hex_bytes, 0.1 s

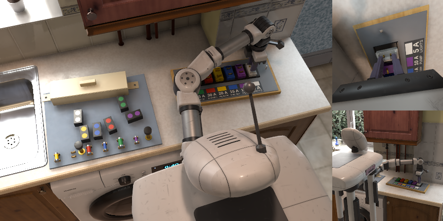R 344 1186 921, 1 100 0, 17 0 -99, 24. Base. Camera 1252, -1 86 51, 100 1 0

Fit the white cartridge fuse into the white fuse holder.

80080082B800800800D49800800800
